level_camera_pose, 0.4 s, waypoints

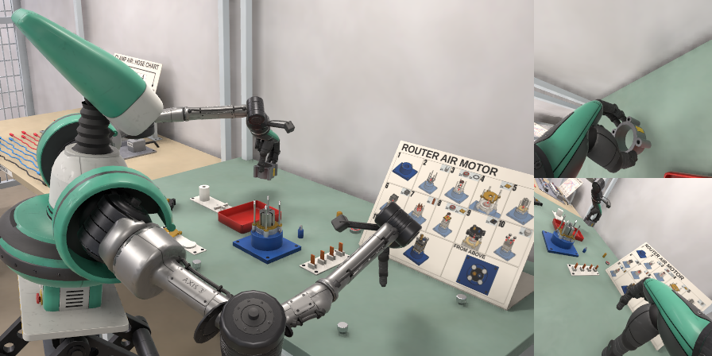R 246 583 1111, 7 95 31, 18 -32 93, 80, tips 15 -12 123, 21 60 125, 4 106 125, -13 107 122, -28 103 103. L 2 598 1756, -13 99 7, -42 0 -91, 51, tips 16 -13 124, 24 -78 126, 6 -79 126, -10 -43 56, -22 -42 51. Base. Camera 722, 0 34 94, 100 -1 0
R562646528507595531518468593080t500500500i500500500m500500500r500500500l500500500 L501649689487599507458500409051t500500500i500500500m500500500r500500500l500500500 B500500500

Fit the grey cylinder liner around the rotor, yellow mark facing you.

R542645547516595528547467582080i500500501l500502500 L501641667493599512413500450036t500489498i500506499m500506499
